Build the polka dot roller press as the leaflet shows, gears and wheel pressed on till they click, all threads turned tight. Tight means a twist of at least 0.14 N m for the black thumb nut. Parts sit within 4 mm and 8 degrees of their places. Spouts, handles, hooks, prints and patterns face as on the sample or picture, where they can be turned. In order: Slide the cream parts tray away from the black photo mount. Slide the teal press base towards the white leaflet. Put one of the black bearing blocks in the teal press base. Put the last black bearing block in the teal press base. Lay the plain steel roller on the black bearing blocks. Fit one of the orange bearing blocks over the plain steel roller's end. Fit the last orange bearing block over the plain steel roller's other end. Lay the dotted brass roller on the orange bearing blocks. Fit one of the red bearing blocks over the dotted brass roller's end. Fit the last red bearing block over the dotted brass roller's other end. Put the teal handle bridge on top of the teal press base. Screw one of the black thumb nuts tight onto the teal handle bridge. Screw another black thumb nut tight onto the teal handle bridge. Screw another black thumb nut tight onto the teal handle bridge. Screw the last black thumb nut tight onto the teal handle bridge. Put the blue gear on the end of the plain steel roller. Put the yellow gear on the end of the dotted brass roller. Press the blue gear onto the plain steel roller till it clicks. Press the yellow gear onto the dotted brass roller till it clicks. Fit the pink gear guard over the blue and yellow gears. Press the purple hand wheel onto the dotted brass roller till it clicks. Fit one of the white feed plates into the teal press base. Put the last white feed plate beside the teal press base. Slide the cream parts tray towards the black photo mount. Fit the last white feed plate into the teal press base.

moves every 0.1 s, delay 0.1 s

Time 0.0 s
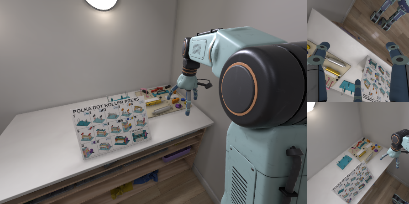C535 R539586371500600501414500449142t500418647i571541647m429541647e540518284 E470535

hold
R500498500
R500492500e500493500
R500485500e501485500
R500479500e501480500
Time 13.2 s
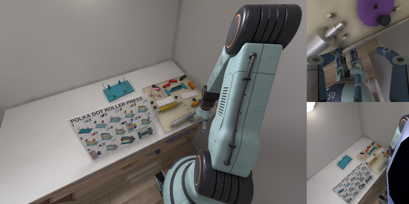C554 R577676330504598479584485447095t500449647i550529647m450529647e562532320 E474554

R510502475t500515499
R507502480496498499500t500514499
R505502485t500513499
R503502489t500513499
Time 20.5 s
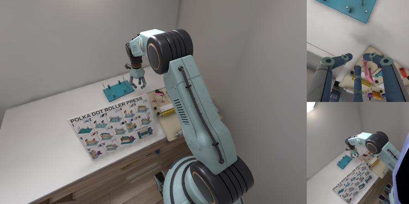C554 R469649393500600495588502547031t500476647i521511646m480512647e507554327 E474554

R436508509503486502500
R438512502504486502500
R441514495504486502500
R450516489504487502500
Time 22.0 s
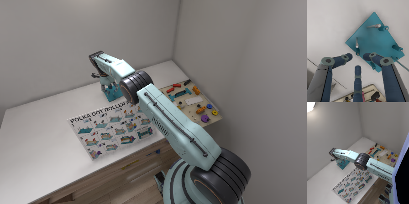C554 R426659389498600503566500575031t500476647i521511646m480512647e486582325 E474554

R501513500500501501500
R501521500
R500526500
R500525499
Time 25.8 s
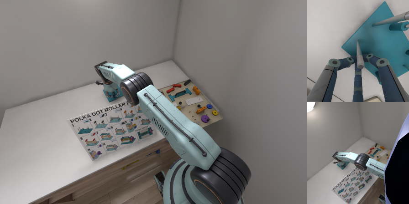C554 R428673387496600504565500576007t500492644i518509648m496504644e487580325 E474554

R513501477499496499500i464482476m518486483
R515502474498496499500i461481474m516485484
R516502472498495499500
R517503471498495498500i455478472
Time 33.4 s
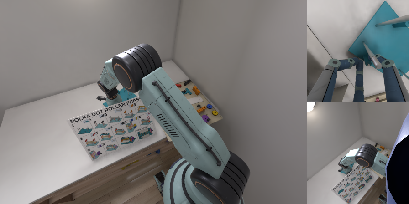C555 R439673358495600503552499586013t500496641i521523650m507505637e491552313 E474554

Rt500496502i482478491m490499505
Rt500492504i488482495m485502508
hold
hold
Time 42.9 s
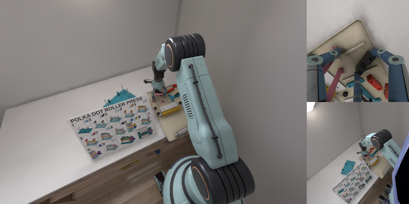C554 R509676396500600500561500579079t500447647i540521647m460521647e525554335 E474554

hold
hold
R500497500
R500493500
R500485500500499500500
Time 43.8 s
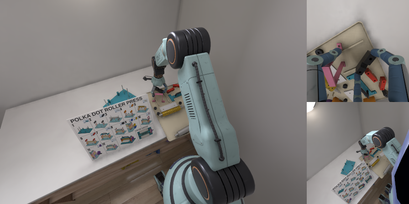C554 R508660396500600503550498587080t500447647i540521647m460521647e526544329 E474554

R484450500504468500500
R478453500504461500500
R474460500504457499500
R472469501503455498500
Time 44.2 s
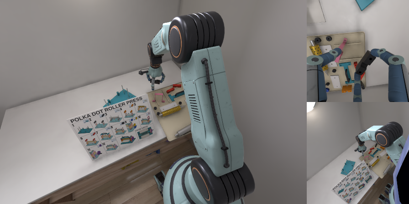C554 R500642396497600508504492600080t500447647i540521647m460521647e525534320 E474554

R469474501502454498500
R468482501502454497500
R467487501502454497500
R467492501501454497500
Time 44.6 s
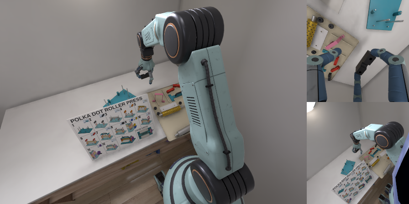C554 R486632396496599509439490578080t500447647i540521647m460521647e520534318 E474554

R467495501501454497500
R467499501501454497500
R467503501501454497500
R467508501501453497500
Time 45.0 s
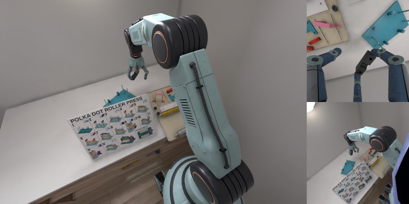C554 R470631397495600507401494511080t500447647i540521647m460521647e513540320 E474554

R469512501500454497500
R471517501499455497500
R474522501499456497500
R479525500498461498500
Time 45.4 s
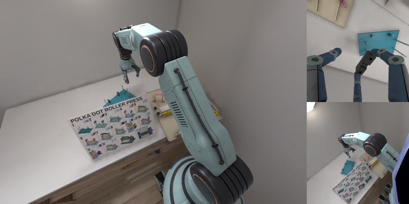C554 R458636397497600504412499452080t500447647i540521647m460521647e505552325 E474554

R485525500498469498500
R491519501499480499500
R496512501500489499500
R499506500500495500500
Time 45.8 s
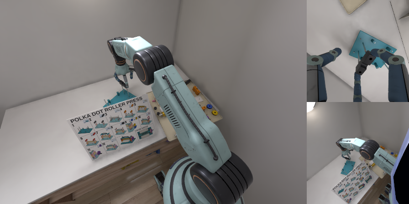C554 R452646397499600500440500420080t500447647i540521647m460521647e501561328 E474554

hold
hold
hold
hold
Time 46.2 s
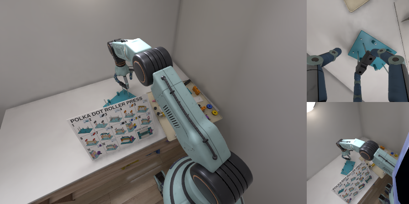C554 R452647397499600500441499419080t500447647i540521647m460521647e501561328 E474554

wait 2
R500500501
R500501502
R499503503500501499500
R499503503
R500504501
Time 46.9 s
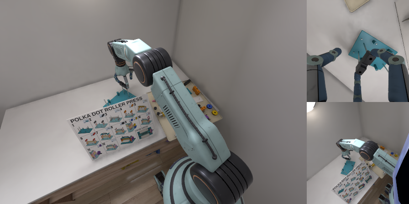C554 R452648398499600500440500420080t500447647i540521647m460521647e500563329 E474554

R500504500
R500505500
R500507500
R500514500
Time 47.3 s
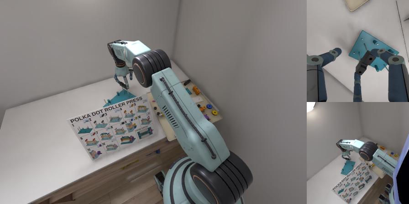C554 R452650398499600500440500420080t500447647i540521647m460521647e500564329 E474554

R500521500
R500527500
R500531500
R500532501
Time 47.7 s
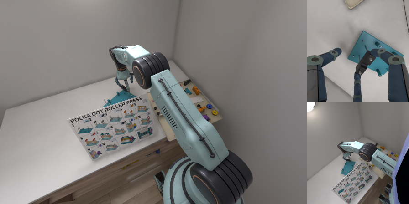C554 R452660398500600500440500420080t500447647i540521647m460521647e499569331 E474554

R500532500
R500525500
R500518500
R500511500
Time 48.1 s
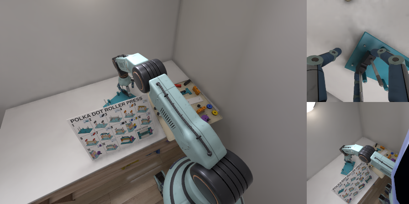C554 R452673398500600500440500420080t500447647i540521647m460521647e498576332 E474554

R500505500
hold
hold
hold
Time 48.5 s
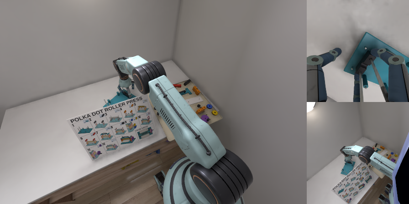C554 R452674398499600500440500420080t500447647i540521647m460521647e498577332 E474554

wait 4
R501501501i497500500m503500500
R501501502i500500501m500500501
R501500502t500498500i502501500m498501500
Rt500495500i503502500m497502500
R501498501t500497500m497502500
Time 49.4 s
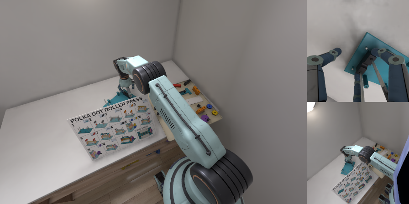C554 R452674399499600500440500420083t500446647i542522647m459523647e498577333 E474554

R502494501t500501500i504503500m495503500
R506486501500504499500i505504500m495503500
R513479502500509499500
R525474506500515498500m499502500
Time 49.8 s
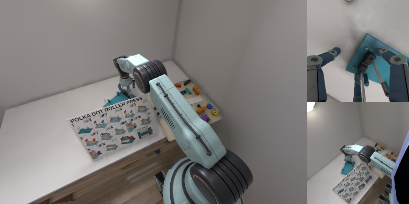C554 R455670399500600500437500423091t500445647i546526647m454526647e500572332 E474554

R537474508499519497500i500501500
R547477510499521497500
R553481511499521497500
R556486512499521496500
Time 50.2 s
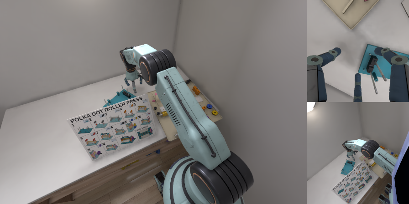C554 R472659403504600499417502444092t500446647i547527647m453527647e509562333 E474554

R558489513499521496500
R558491513500520496500
R559492513500520496500
R558494513500519496500
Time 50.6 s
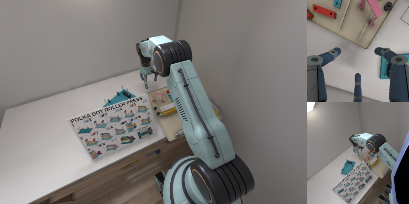C554 R498655409508600497404507473092t500446647i547527647m453527647e521558336 E474554

R558496513501519496500
R558497513501519496500
R558498512501518496500
R559500513501519495500
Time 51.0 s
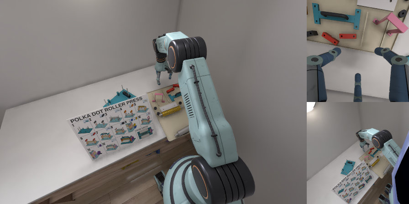C554 R524653415512599495401512502092t500446647i547527647m453527647e533558339 E474554

R559501513501520495500
R557503513502520495500
R558506513503520495500
R556510513503521495500
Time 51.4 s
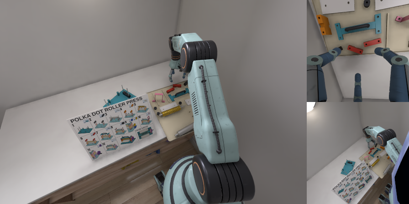C554 R550654420517598492407518532092t500446647i547527647m453527647e544565343 E474554

R553513512503522495500
R545517510503520495500
R534518507503517495500
R521515504502512496500
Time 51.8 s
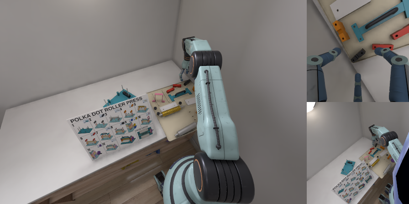C554 R573661425521597490425522562092t500446647i547527647m453527647e553578347 E474554

R510510503501506498500
R503505502501503499500
hold
hold
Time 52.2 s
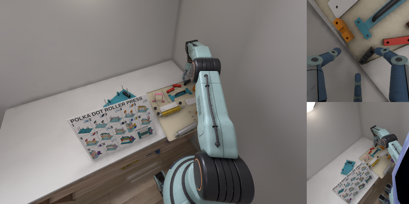C554 R576664426522597490430523568092t500446647i547527647m453527647e555582348 E474554

hold
hold
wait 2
R500505499500499500500t500502500i497499500m503498500
R501511499t500507499i492496499m508495499
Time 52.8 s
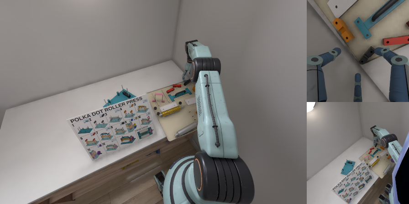C554 R576664426522597490429523567091t500446647i547527647m454527647e555582348 E474554

R501517500499499500500t500503500i497499500m503498500
R501521500499499500500t500499500i502501500m498501500
R500519500
R500514500
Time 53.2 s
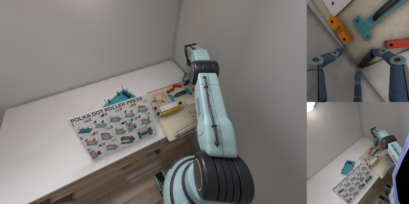C554 R576672426523597490429524566086t500448647i544526647m456525647e555587349 E474554

R500508500
R500504500
hold
R500501500
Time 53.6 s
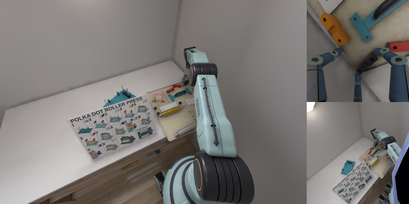C554 R576675426523597490429524566089t500447646i546527647m455526647e555589349 E474554

hold
hold
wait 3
Ri493496500m507496500
hold
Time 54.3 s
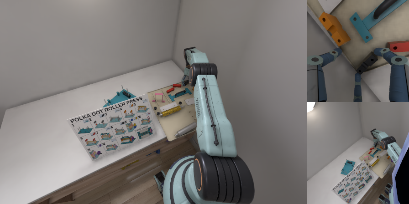C554 R576675426523597490429524566087t500447646i544526647m456525647e555589349 E474554

Ri493496500m507496500
Ri493496499m507496499
Ri493496499m508497499
Rm508498499
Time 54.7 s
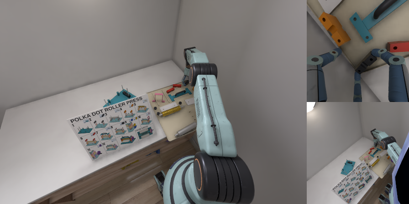C554 R576675426523597490429524566080t500447647i541522647m460521647e555589349 E474554

Rm509499499
Rm510500499
Rm510501499
hold
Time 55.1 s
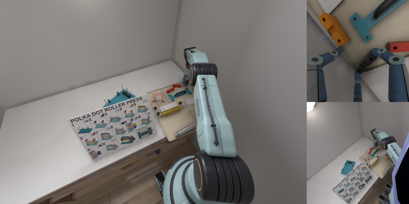C554 R576675426523597490429524566080t500447647i542520647m462523647e555589349 E474554

hold
R500499500
R500497500
R500495500
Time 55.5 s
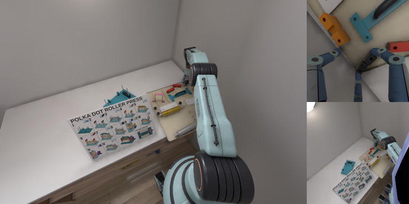C554 R576674426523597490429524566080t500447647i542520647m462523647e555588349 E474554

R500493500
R500493500
R500495500
R500497500
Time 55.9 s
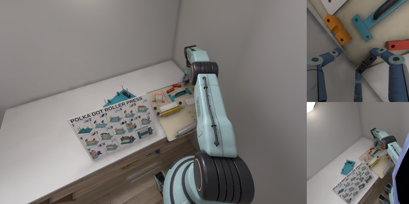C554 R576671426523597490429524566080t500447647i542520647m462523647e555587349 E474554

hold
hold
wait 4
R499497500500499500500
R497492499500498500500
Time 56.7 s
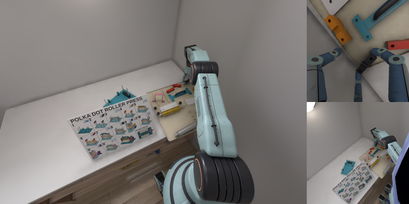C554 R576670426523597490428524565080t500447647i542520647m462523647e555586349 E474554

R490485496500494501500
R482479492500490502500
R470474487500486503500
R459473483500483503500
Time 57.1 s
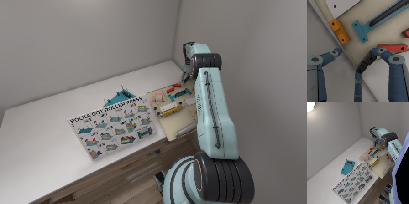C554 R568662422521597493419521555080t500447647i542520647m462523647e550570345 E474554

R451475480500482503500
R447479478499482503500
R445481477499482502500
R445484477500483502500
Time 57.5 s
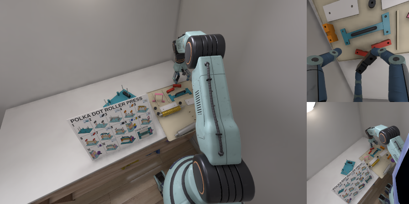C554 R545653413519598499406518530080t500447647i542520647m462523647e539552337 E474554

R444485477500484502500
R444487477499484502500
R444488477500484502500
R444489477500485502500
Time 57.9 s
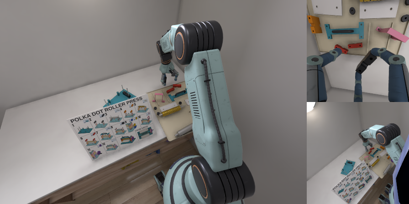C554 R521647403516599504401516506080t500447647i542520647m462524647e529541327 E474554

R443489477500484502500
R444490477500484501500
R444491477500485501500
R443492477501485501500
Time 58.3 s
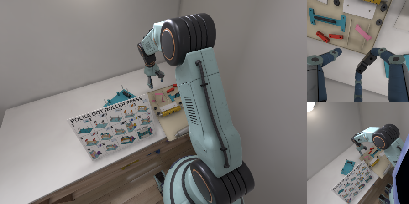C554 R495642393514599508403515482080t500447647i542520647m462524647e519536320 E474554

R443493477501484501500
R444494477501483500500
R444495478501484500500
R442496477501484500500
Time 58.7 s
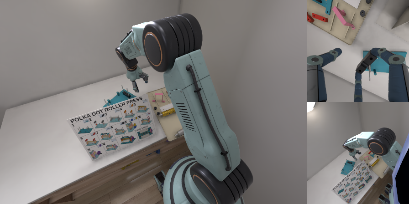C554 R470639383511598513410516459080t500447647i542520647m462524647e509536313 E474554

R442497476501483500500
R444499477501482500500
R445503478502481499500
R446507478502480499500
